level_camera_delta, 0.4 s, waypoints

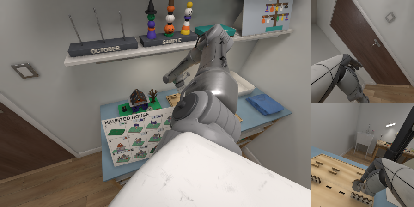R 252 633 596, 35 94 4, 29 -7 -95, 0, tips 17 43 134, 18 59 135, 7 47 73, -11 44 64. L -585 527 -133, -39 89 24, 75 46 -47, 104, tips 9 10 133, 25 -112 135, 6 -113 135, -11 -113 131. Base. Head -58 47. Camera 1570, 0 73 68, 100 0 0

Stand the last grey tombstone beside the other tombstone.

R402504471498499500500t503529485i505469484m500500496r500501497 L499500500500500500500 B500500500 E503500
